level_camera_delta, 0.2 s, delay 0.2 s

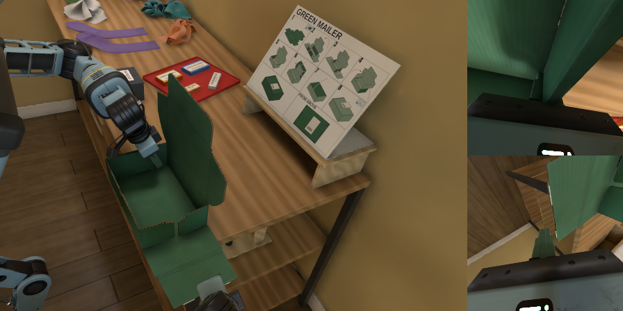R 60 737 390, 8 80 60, -45 -51 74, 0. L -138 726 790, 32 92 20, -52 0 85, 9. Base. Camera 747, 8 65 76, 99 -12 0

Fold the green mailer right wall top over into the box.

R501521501500500500500 L500507501500499500491 B500500500
